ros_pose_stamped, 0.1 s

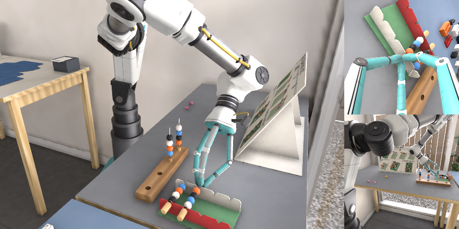R 405 -593 839, -24 -68 -70, -93 -5 36, 2, tips 0 -5 200, 8 4 199, -7 4 200. Base. Camera 420 -1143 1283, -15 89 -43, 99 16 0
pose: {position: {x: 0.4049, y: -0.5931, z: 0.8388}, orientation: {x: 0.710, y: -0.587, z: 0.136, w: 0.365}}
gripper: {position: 0.0023}
thumb: {thumb_x: 0.0000, thumb_y: -0.0055, thumb_z: 0.1999}
index: {index_x: 0.0076, index_y: 0.0043, index_z: 0.1994}
middle: {middle_x: -0.0074, middle_y: 0.0041, middle_z: 0.1999}
base: {forward: 0.0000, left: 0.0000, turn_left: 0.000}

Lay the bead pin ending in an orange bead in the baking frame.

pose: {position: {x: 0.4028, y: -0.5858, z: 0.8626}, orientation: {x: 0.712, y: -0.594, z: 0.130, w: 0.352}}
gripper: {position: 0.0057}
thumb: {thumb_x: 0.0000, thumb_y: -0.0075, thumb_z: 0.1999}
index: {index_x: 0.0096, index_y: 0.0053, index_z: 0.1994}
middle: {middle_x: -0.0094, middle_y: 0.0052, middle_z: 0.1999}
